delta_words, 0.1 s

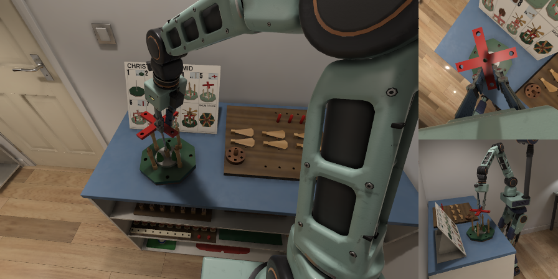R -145 444 467, -21 96 16, 63 1 78, 25. Base. Head 5 48. Camera 680, 0 74 67, 100 0 0

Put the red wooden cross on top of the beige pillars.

R right 3 down 5 tipaway 0 close 25 B500500500 E500500
